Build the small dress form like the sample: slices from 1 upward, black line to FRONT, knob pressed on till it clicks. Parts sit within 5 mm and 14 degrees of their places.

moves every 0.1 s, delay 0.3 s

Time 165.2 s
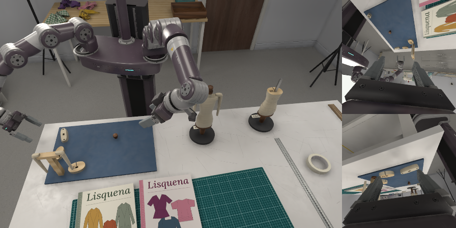C547 R330722424567574497504500600094e328633461 L477645384437573525465502406075e496590434

R536509474500499500500 L451547502502488501500
R525506483 L450547502501488501500
R512503492 L449547503501488500500
L449548504501487500500
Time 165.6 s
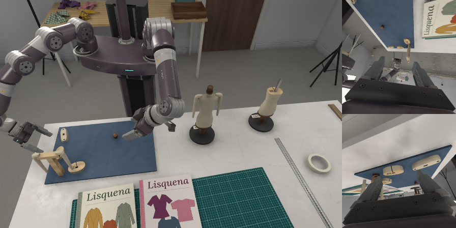C547 R348727410567575498504500600094e339637452 L457663383432571519477505403075e489591433

L450547504500487500500
R501499501 L450548504500487499500
L451548504500486498500
L451548505500486498500
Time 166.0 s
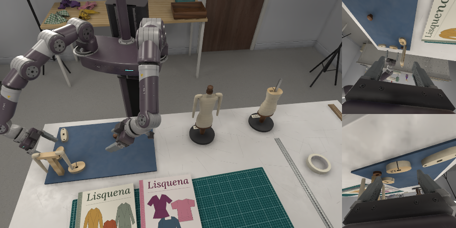C547 R354729405567575499503499600094e343640450 L436683383429570510493507400075e478597430

L451547505500486498500
L451547506500486498500
L453546506500486498500
L458543506499487498500
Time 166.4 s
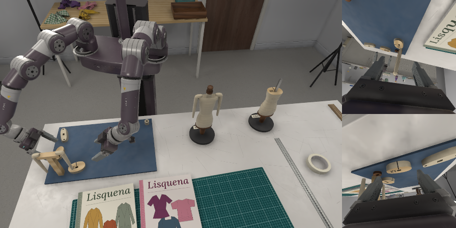C547 R354729405567575498503500600094e343640449 L416703384430572497512508401075e465608428

L468533505499489499500
L478523504499492499500
L489510501
L497502500
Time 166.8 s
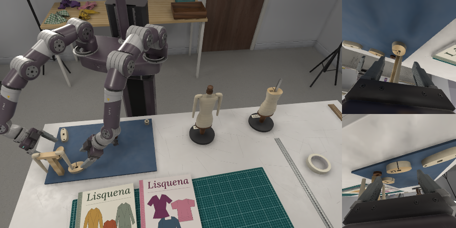C547 R354730405567575498503500600094e343640449 L396722386434574485530508405075e449622431

hold
hold
hold
hold
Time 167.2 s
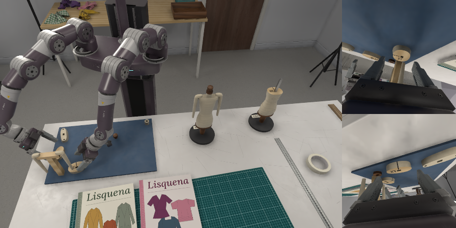C547 R354729405567575498503500600094e343640449 L390729387436574481537507407075e444628433

hold
R501499502
hold
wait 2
R508506501 L495506498499499500500
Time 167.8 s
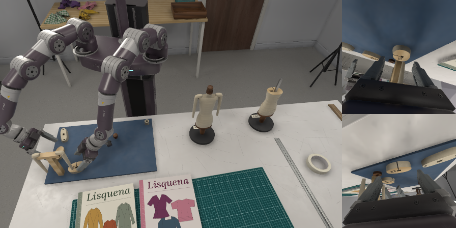C547 R354730405567574498503500600094e343640450 L390729387436574480537507407075e444628433

R516515502499501499495 L489514495499499500495
R519520501 L486518494
R516518501500500500495 L488516495500500500495
R510511501 L493510498
R505504501500500500495 L498503500499500501495
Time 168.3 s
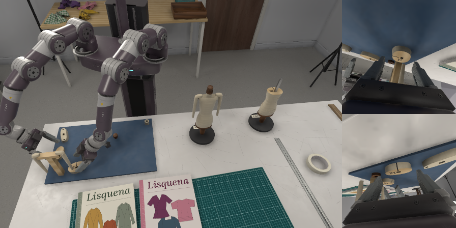C547 R357733405567574498503500600089e344642449 L387732386436574479537507407070e443632433

hold
R501498501500500500495 L502498501500500500495
L502499501
R501499501500500501495 L501499501500500500495
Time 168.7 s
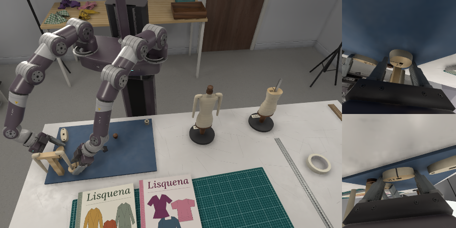C547 R361738405567574498503500600080e346646449 L384737384436574480537507407060e441639433

L501499501
R502497501 L502499502
R501488501 L506497508
R501476501500501500500 L511494514
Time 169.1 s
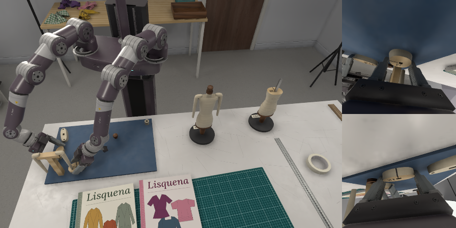C547 R361738405567574498503500600079e346646449 L384736384436574480537507407055e441639433

R500460502501506500500 L513489516
R500447503502512500500 L512484515
R499440505504520500500 L510470513500501500500
R497439508506526500500 L508456511501503500500
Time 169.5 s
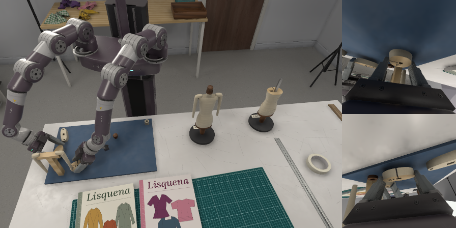C547 R361734405567574497504500600079e346640448 L386736387436574479537506407055e442636434

R496439510506529501500 L507444512502507500500
R496438511505530502500 L508438515503510500500
R496439512505530502500 L507435516502512500500
R496440513504530502500 L504434515502513501500
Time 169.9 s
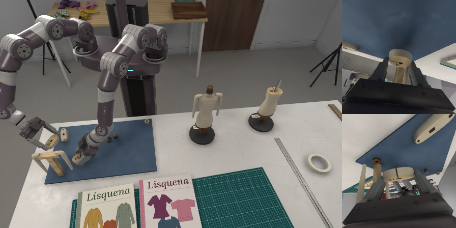C547 R360712406563576483530495595079e345612452 L390724392436574480536506407055e444622435

R497441514503530502500 L501433514501513501500
R497443515502530502500 L499433513500513501500
R496443516501531502500 L499433513500513501500
R496444516499531503500 L499433513500512501500
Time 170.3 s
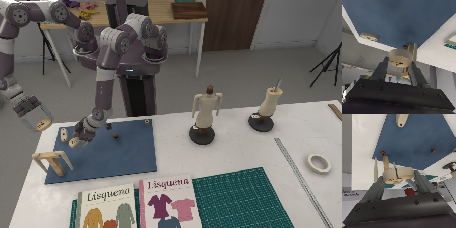C547 R358687411549579463568492573079e351584465 L392699397433574491522509403055e448599438

R497446517497530503500 L500433513500512501500
R497447518496530503500 L500434513500512500500
R497451518495529502500 L501437513499511499500
R498456517493526502500 L501442512499509499500
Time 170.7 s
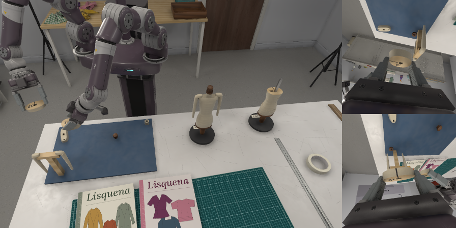C547 R356664417526581447593495537079e365564485 L391672403432573503505508400055e452581446

R498467514494520502500 L500455509499507500500
R499478510496513501500 L500469507500505500500
R499489504498507500500 L500484503500503500500
hold
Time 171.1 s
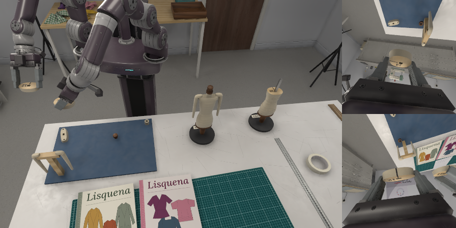C547 R354645424499577436600500497079e380553506 L391646408433574512490507401055e456570455

R500499501 L500499500
hold
hold
B499503500
